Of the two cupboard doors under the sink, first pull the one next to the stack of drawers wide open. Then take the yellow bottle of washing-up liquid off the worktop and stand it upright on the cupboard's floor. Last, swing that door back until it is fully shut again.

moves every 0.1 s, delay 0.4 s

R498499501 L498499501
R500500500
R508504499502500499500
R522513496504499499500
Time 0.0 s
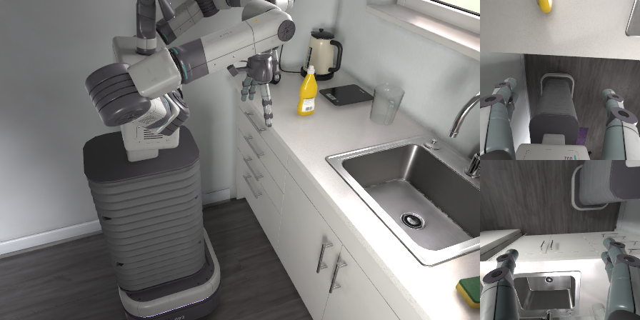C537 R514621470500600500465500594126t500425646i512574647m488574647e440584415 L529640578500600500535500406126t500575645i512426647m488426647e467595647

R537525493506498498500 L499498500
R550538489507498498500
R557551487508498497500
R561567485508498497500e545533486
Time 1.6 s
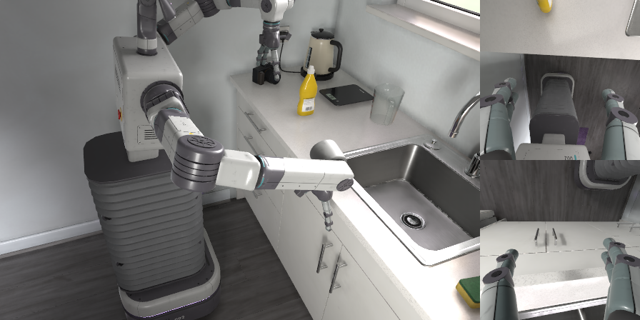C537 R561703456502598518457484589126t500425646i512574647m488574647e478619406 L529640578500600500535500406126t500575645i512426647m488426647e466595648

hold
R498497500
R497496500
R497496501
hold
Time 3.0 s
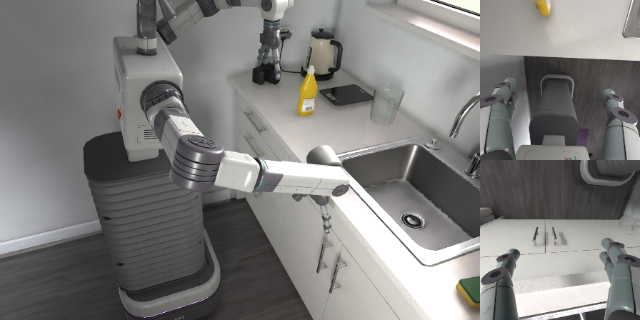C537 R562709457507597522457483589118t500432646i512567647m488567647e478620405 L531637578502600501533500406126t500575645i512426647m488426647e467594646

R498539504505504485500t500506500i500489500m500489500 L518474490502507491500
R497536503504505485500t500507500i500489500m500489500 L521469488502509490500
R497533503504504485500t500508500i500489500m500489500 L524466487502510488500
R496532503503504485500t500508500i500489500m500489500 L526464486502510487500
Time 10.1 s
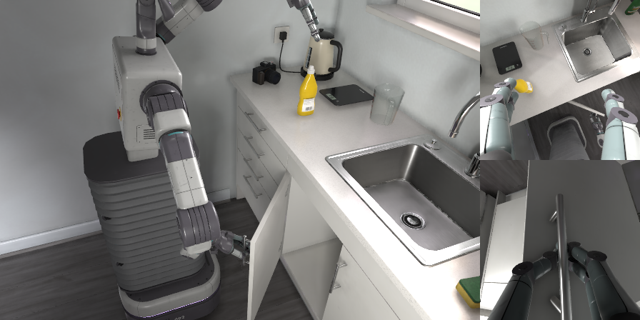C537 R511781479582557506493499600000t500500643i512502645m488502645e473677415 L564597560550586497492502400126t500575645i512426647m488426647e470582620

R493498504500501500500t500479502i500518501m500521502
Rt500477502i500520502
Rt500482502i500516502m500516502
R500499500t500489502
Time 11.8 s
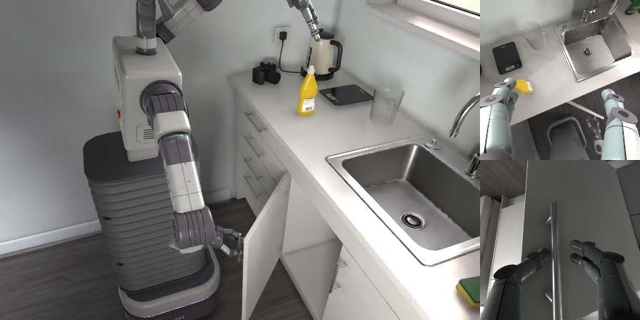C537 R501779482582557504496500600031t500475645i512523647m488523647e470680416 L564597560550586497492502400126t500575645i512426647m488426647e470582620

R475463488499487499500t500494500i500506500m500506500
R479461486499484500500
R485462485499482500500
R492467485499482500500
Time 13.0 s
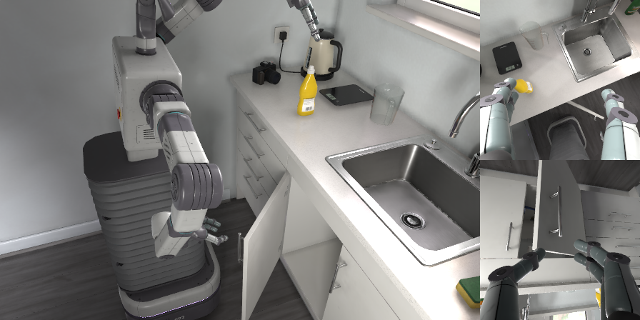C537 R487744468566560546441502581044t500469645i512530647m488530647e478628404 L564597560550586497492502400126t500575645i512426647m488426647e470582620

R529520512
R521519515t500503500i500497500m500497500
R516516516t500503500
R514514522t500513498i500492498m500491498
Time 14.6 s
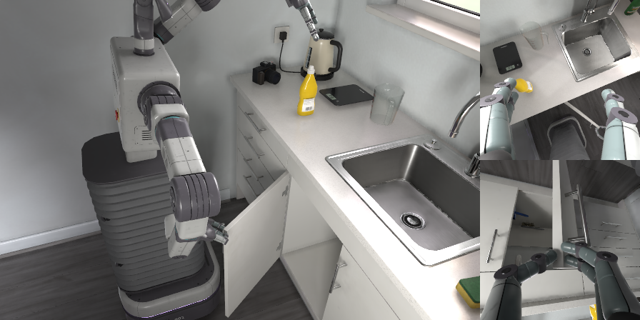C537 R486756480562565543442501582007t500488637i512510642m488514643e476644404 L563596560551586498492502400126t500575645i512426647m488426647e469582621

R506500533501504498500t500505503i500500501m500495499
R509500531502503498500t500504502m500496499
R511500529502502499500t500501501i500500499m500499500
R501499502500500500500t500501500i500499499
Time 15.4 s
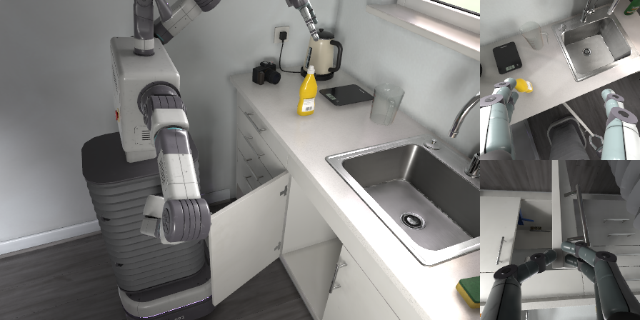C537 R473755491568565534456500590009t500486638i512510642m488515644e470662406 L563596560551586498492502400126t500575645i512426647m488426647e470583620

L496498498
R501499502t500502500
R500499501
Rm500498499
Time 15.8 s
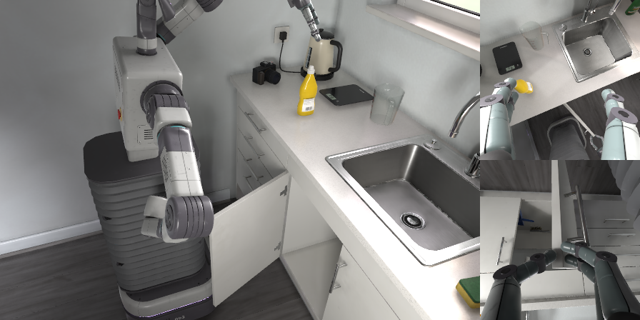C537 R474756491568565534455500589008t500486637i512509642m488514644e470661406 L564597560550586497492502400126t500575645i512426647m488426647e470582620

R500498500i500501500m500499499
R499498501t500501501
R498499503499501500500m500498499
R497499505499502500500
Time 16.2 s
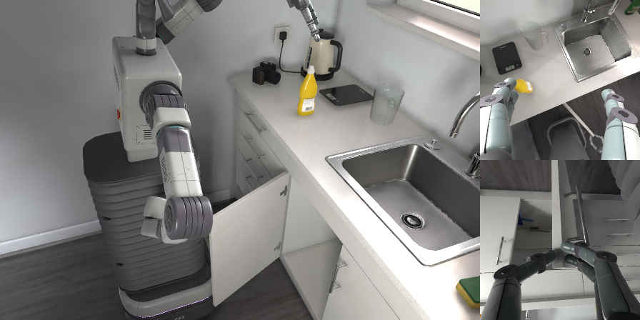C537 R473756491568565534455500589008t500487637i512509642m488514644e470661406 L564597560550586497492502400126t500575645i512426647m488426647e470582620

R497499506
R497499506500501500500t500501500
R497499506500502500500
R497499506
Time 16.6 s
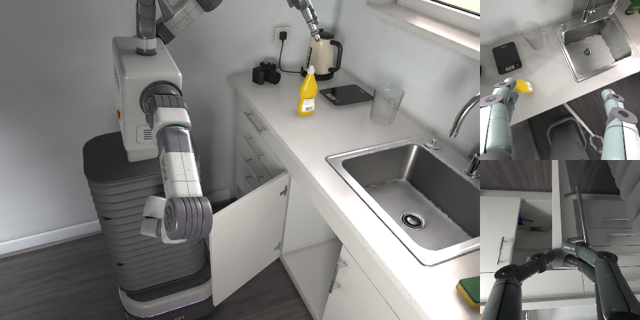C537 R473756491568566533456500590008t500487638i512510642m488515644e470662406 L564597560551586498492502400126t500575645i512426647m488426647e470582620

R497499506500501500500
R498499505500501500500
hold
Rm500497499
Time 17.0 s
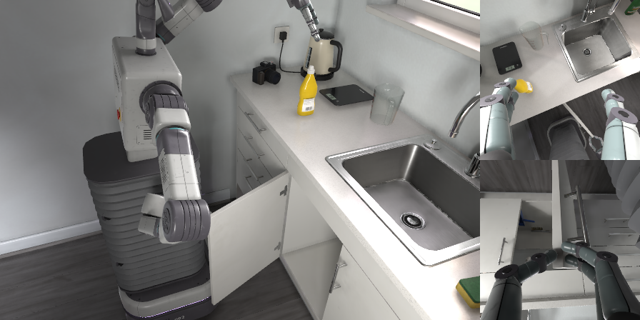C537 R471756493568566532458500591008t500487638i512510642m488515644e468665407 L564597560551586498492502400126t500575645i512426647m488426647e470582620

hold
Rm500498499
R497495500t500499500i500501500m500499499
R491489497m500499500
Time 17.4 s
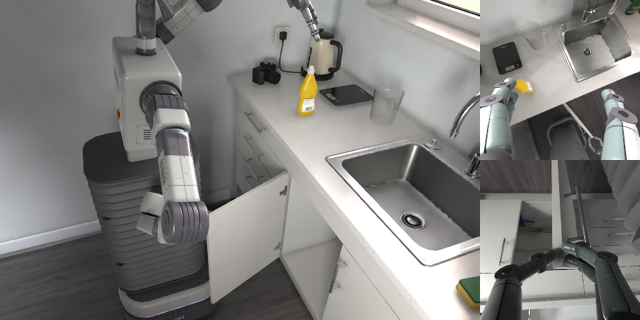C537 R470756494569566531459500591008t500487638i512510642m488514644e468666407 L564597560551586498492502400126t500575645i512426647m488426647e470582619

R485483494500500499500t500499500
R481480492t500497501i500504501m500504501
R487475496502499496500t500494505i500509503m500507502
R499471503504498491500t500493505i500510503m500508502
R515472512507498488500t500493505i500509503m500507502
R530477521508498487500t500495503
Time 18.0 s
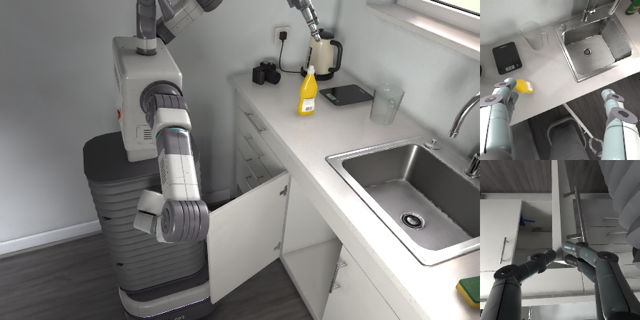C537 R467751492569565531459500591009t500486638i512511642m488514644e467663406 L565597560550586497492502400126t500575645i512426647m488426647e470582620

R540480527508497487500t500496502i500503501
R541483529508497488500
R541483531507498488500
R539483531507498490500i500501500
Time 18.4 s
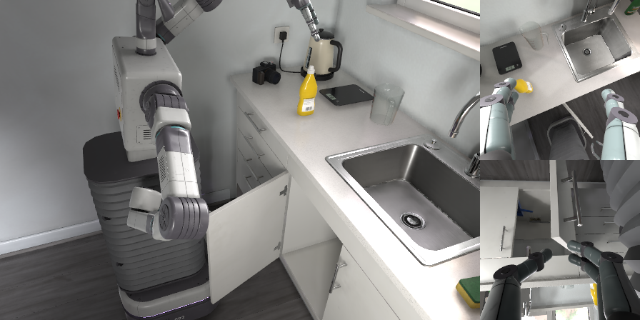C537 R469740495576553538456498590026t500478644i512521646m488522646e468661406 L564597560551586497492502400126t500575645i512426647m488426647e470582619

R539482532506498491500e511512508
R538481533505498491500e511514510
R536480535505499492500e510517511
R535478536505500493500
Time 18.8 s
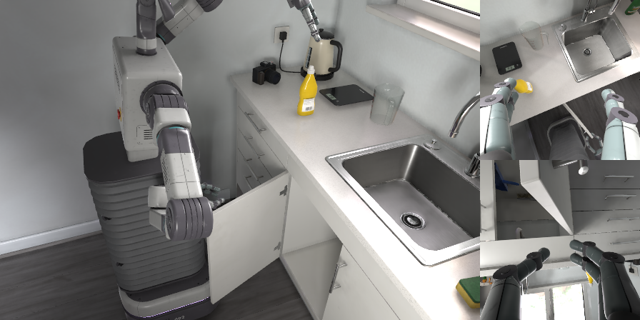C537 R487733508582535545453497588030t500476645i512523646m488523646e471665408 L564597560550586497492502400126t500575645i512426647m488426647e470582619

R533477536504500494500
R532476537503500494500
R530474539503500495500
R528473539502501496500
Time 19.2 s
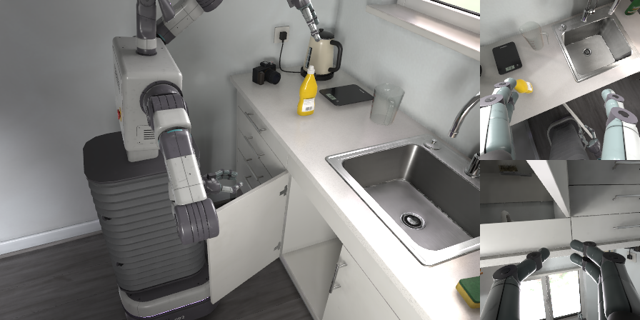C537 R504725522584522549451495587031t500476645i512524646m488523646e475672413 L564597560550586497492502400126t500575645i512426647m488426647e470582619

R525472539501501497500
R523471539501502498500e513527531
R522470541500503498500
R520469542500503499500
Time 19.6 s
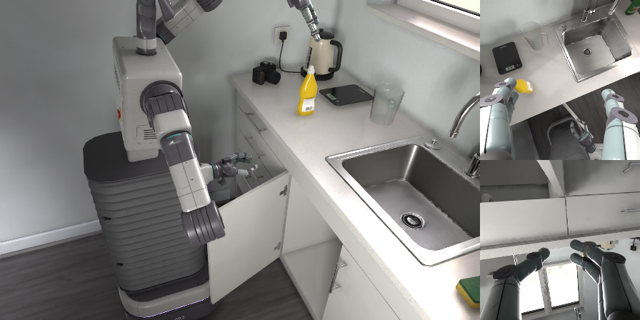C537 R517715538586512549451495587031t500476645i512524646m488523646e479683421 L564597560550586498492502400126t500575645i512426647m488426647e470582619

R518468543499503500500
R516467543498504500500t500498500i500501500m500502500
R514467544498505501500t500493500i500507500m500507500e515523560
R511467544498505502500t500488500i500512500m500513500e515518564
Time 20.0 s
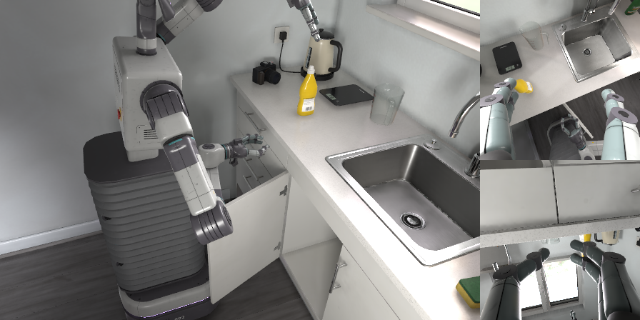C537 R528703554588509546454496589031t500476645i512524646m488523646e483695436 L564597560550586498492502400126t500575645i512426647m488426647e470582619

R510467544498505502500t500484500i500517500m500517500e513513568
R510468544498506503500t500482500i500518500m500518500e511508571
R509469544497506503500t500485500i500515500m500515500e510501570
R508471542497506503500e508495566
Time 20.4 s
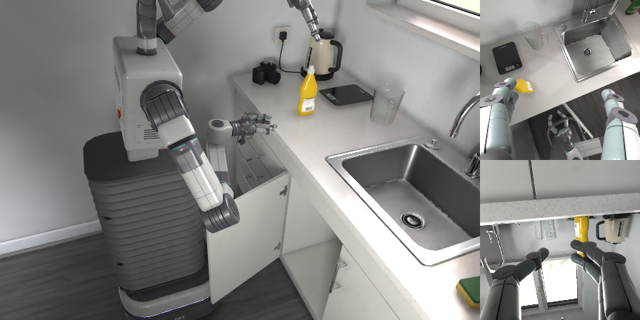C537 R535690573591511541459497591038t500472645i512527646m488527646e489705461 L564597560550586498492502400126t500575645i512426647m488426647e470582619

R508474538498506503500
R508480531499505503500
R510485526499504502500
R513491520499503502500
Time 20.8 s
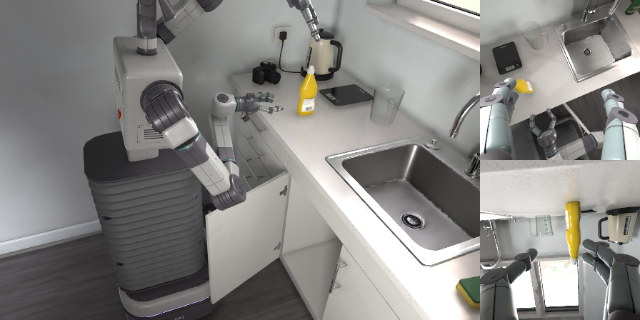C537 R540677591593516532468500595077t500452645i512546647m488546646e493706491 L564597560550586497492502400126t500575645i512426647m488426647e470582619

R511495512
hold
R500499500
hold
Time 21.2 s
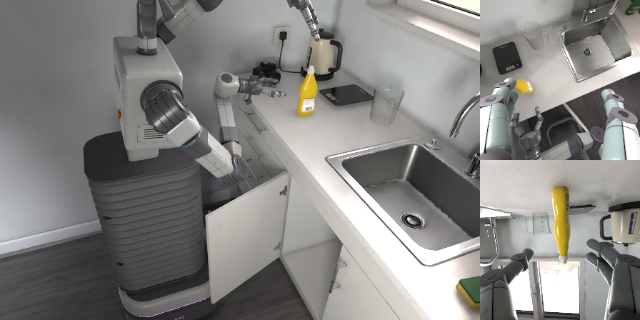C537 R544670604595520525475501597082t500450645i512548647m488549646e494702508 L564597561551586497492502400126t500575645i512426647m488426647e470582619

hold
hold
hold
R499499499
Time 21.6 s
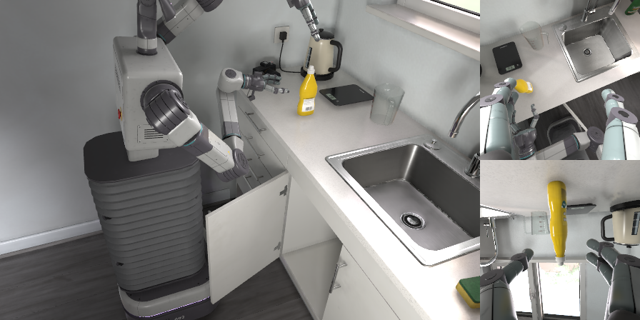C537 R546669606595521524475500597082t500450645i512548647m488549646e494701509 L564597560551586497492502400126t500575645i512426647m488426647e470582619

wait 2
R501499499t500502500i500499500m500499500
R512501501m500498500
R524503504
R533505507i500499500
R535506507
R535507507500499500500e513490500
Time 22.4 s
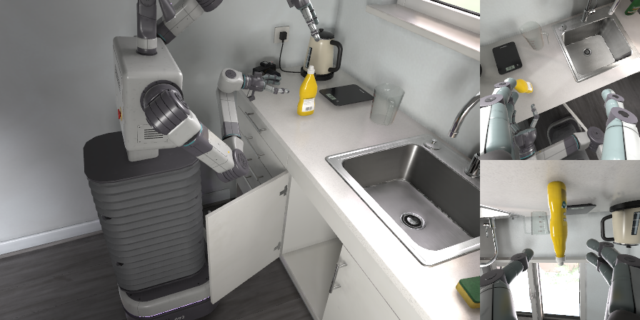C537 R547670606595521524475500597081t500451645i512548647m488549646e495701508 L564597560551586497492502400126t500575645i512426647m488426647e470582619

R533506507e513489500
R529504506
R524503506t500502500i500497500m500497500
R520504505t500504500i500495500m500495500
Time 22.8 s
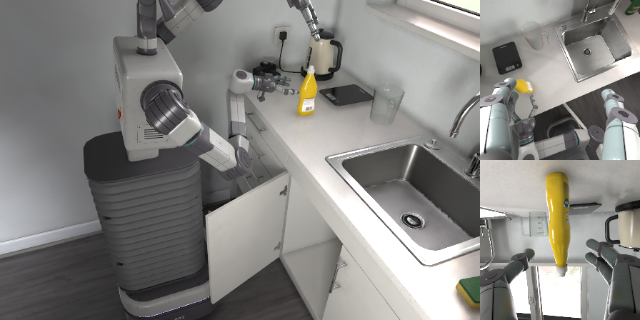C537 R561673609595521524475500597079t500452645i512548646m488547646e499698509 L564597560550586497492502400126t500575645i512426647m488426647e470582619

R516503504i500495500m500495500
R509500502t500503500i500496500m500496500
Rt500501500i500499500m500499500
Rt500506500i500495500m500495500
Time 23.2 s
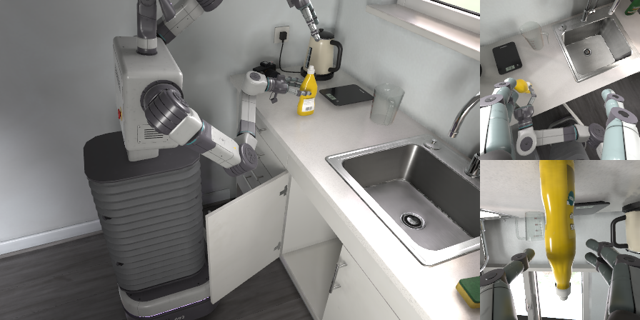C537 R573675612595521525475501597077t500453645i512546646m488546646e502695510 L564597560551586497492502400126t500575645i512426647m488426647e469582619

Rt500502500i500498500m500498500
R499499500t500507500i500493500m500493500
Rt500510500i500489500m500489500
Rt500512500i500488500m500488500
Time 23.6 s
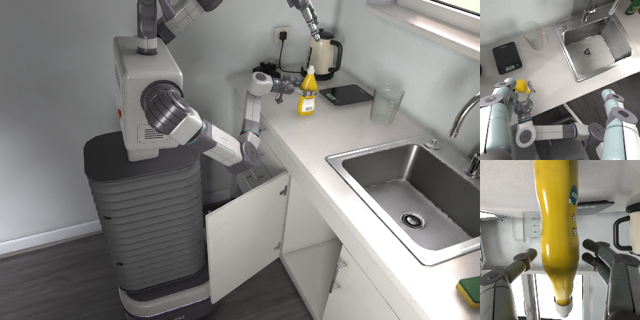C537 R577676613595521525475500597069t500456645i512542646m488542646e503694510 L564597560550586497492502400126t500575645i512426647m488426647e469582619

Rt500512500i500488500m500488500
Rt500512500i500501500m500501500
Rt500510497i500492498m500493498
Rt500520493i500483495m500483495
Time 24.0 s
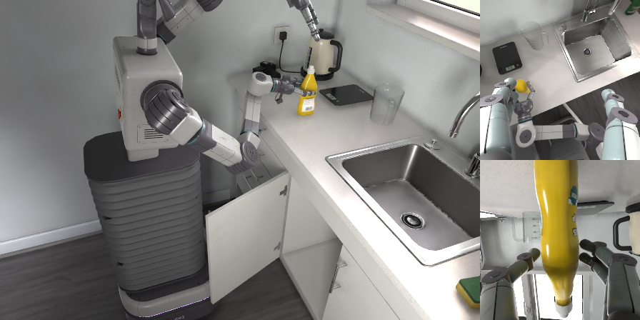C537 R577676613595521525474500597052t500465645i512534647m488534646e503694510 L564597560551586497492502400126t500575645i512426647m488426647e469582619

Rt500527489i500472492m500473492
Ri500474492
Rt500528489i500473492m500474492
hold
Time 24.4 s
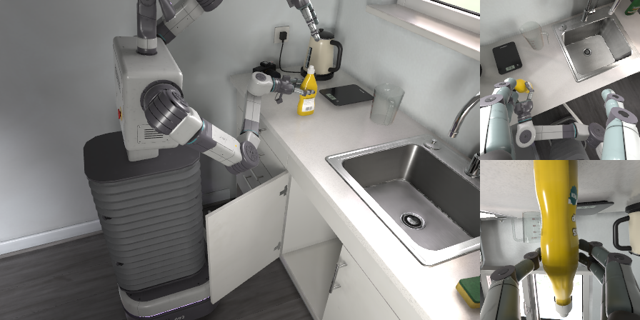C537 R577676613595521525474500597045t500471646i512533647m488532647e503694510 L564597560551586497492502400126t500575645i512426647m488426647e469582619

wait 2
R494490498
R489481496
R481474494500501499500
R473474491500502500500
R463476488500502500500
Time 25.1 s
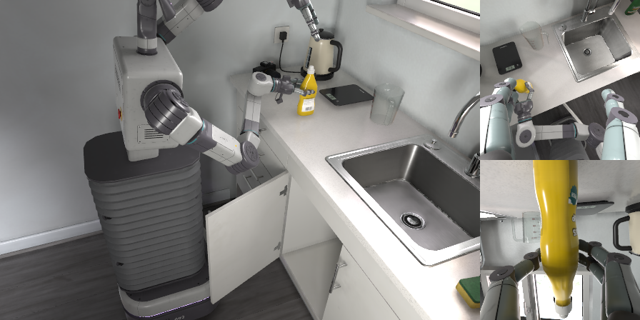C537 R576676612595521525475501597043t500471645i512531647m488530646e503694510 L564597560550586497492502400126t500575645i512426647m488426647e469582619

R457479483500503500500
R454485479500504499500e491509496
R452489475500504499500e490511493
R451494470500503500500e488514489
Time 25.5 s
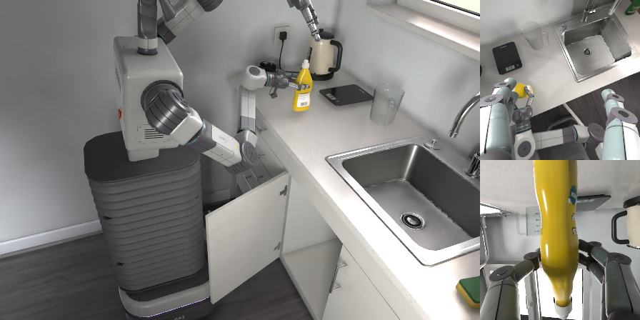C537 R566666609595521523476501597043t500471645i512531646m488530646e501695511 L564597560551586497492502400126t500575645i512426647m488426647e469582619

R454499466500503500500e487515486
R458504463500504500500e487515480
R462509461e478520476
R468514458500503500500e468525469
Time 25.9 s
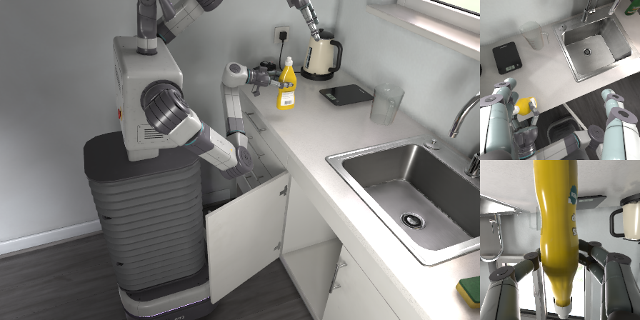C537 R546662598596521519480501598043t500471645i512531646m488530646e496700508 L564597561551586497492501400126t500575645i512426647m488426647e470582619

R473520454e460527461
R480524453500502499500e467520450
R486527453
R493530454
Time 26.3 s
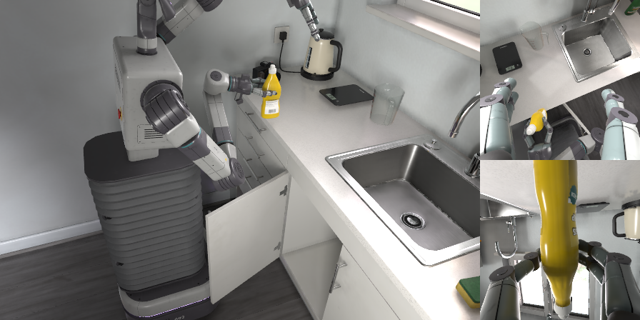C537 R531667582596521516484501599043t500471645i512531646m488530646e487709498 L564597560550586497492502400126t500575645i512426647m488426647e470582619

R499533455500500500500
R504534457500499500500
R506535459e496477431
R510537460500499500500e499470433
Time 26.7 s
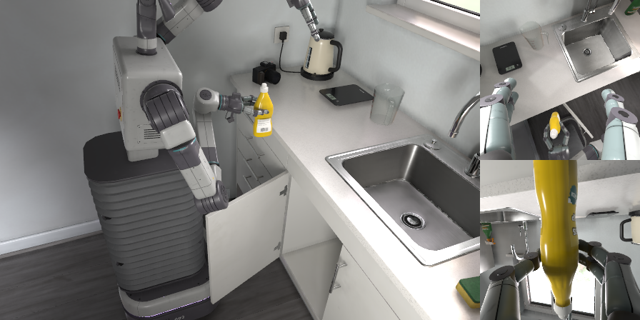C537 R525679562597521515485501599043t500471645i512531646m488530646e476714473 L564597560551586497492502400126t500575645i512426647m488426647e470582619

R512536463500498500500e500466440
R514538464500497500500e501463447
R516538465500497500500
R517539467499497500500
